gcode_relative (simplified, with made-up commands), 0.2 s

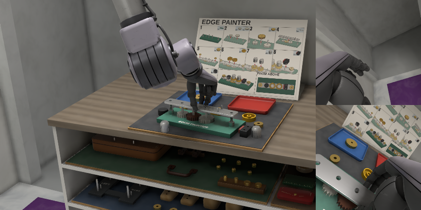R 348 -423 78, 0 0 -100, 88 -48 0, 32, tips 15 23 124, 23 70 125, 5 71 125, -12 42 57, -27 38 52. L 592 425 230, 0 0 -100, -100 0 0, 96, tips 15 12 123, 26 -105 124, 5 -106 125, -16 -106 122, -40 -102 103. Base. Camera -985 -478 599, 92 13 -36, 11 -99 -7

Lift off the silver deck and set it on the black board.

T1 G91 G1 X9.0 Y-14.1 Z13.5 A0.0 B0.0 C0.0 S17.3
T1 M100 (little) -0.2 0.9 -0.9
